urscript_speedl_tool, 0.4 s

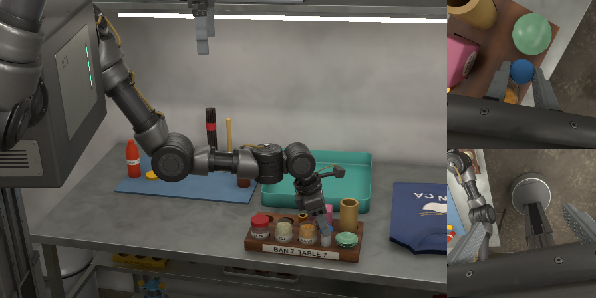R -50 347 1244, 0 100 0, -8 0 -100, 110. L 220 925 1474, 33 94 -1, -4 0 -100, 32. Base. Camera 1004, -2 42 91, 100 5 0

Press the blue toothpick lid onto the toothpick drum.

speedl(in_tool([0.000, 0.000, 0.000, 0.00, 0.00, 0.00]), a=5) # right
rq_move(0) # right
speedl(in_tool([-0.005, 0.001, 0.002, -0.01, 0.24, 0.00]), a=5) # left
rq_move(205) # left
set_base([0.000, 0.000, 0.000])
